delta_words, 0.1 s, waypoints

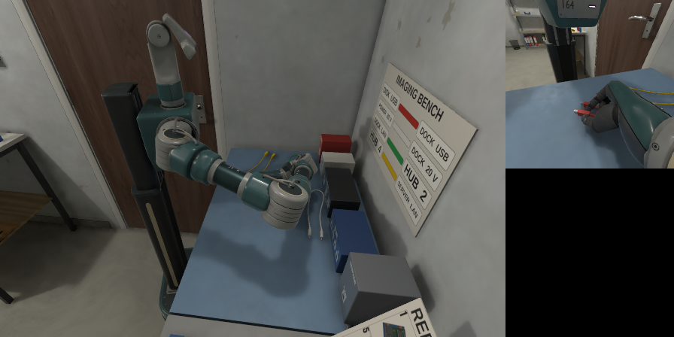R 5 651 720, -48 79 -37, -73 -14 67, 0, tips 15 35 124, 16 54 125, 6 44 65, -10 41 58, -22 41 53. Base. Camera 1509, -1 59 81, 100 1 0

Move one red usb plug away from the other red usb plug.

R up 8 tipaway 0 open 1t501508498i501492497m500501498r500501499l500501499 B500500500
